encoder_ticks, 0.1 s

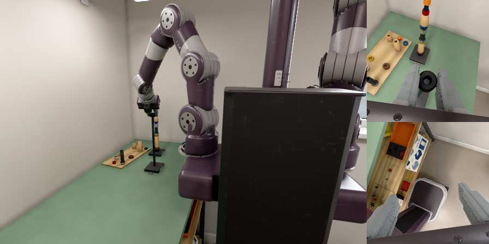R joints 27 -12 8 144 39 43 94, 286 -193 288, 24 36 -90, 51 -84 -20, 94. L joints 63 -1 22 122 85 36 54, 348 462 304, 72 12 -68, 16 -99 0, 28. Torso joints 796. Base. Camera -539 104 504, 94 21 -25, 22 -98 0
2351,1916,2137,3688,2493,2540,3123,94,2761,2037,2301,3437,3011,2458,2665,28,796,0,0,2048

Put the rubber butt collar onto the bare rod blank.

2350,1918,2139,3688,2495,2537,3121,94,2760,2046,2313,3436,3040,2457,2631,25,797,0,0,2048
